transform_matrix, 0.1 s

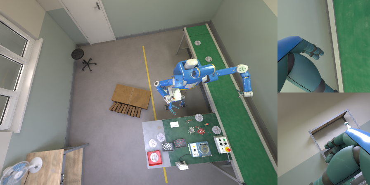R 455 -319 391, 74 67 -4, 64 -68 36, 83, tips 15 -12 123, 18 105 124, 5 66 114. L 334 650 273, -68 12 -72, -48 -81 32, 96, tips 15 12 123, 21 -106 124, 4 -106 125. Base. Camera 555 -713 1709, -32 -4 -95, 17 98 -9
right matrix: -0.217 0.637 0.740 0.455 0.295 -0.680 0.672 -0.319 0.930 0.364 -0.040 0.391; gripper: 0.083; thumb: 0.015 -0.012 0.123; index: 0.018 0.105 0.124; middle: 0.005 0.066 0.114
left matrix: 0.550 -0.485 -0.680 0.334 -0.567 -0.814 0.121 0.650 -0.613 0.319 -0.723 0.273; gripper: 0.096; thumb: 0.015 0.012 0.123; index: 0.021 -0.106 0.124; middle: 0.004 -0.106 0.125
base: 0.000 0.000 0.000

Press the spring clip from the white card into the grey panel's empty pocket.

right matrix: -0.218 0.636 0.740 0.455 0.295 -0.680 0.672 -0.319 0.930 0.365 -0.039 0.391; gripper: 0.072; index: 0.015 0.106 0.124; middle: 0.006 0.044 0.078
left matrix: 0.550 -0.485 -0.680 0.334 -0.567 -0.815 0.122 0.650 -0.613 0.318 -0.723 0.273
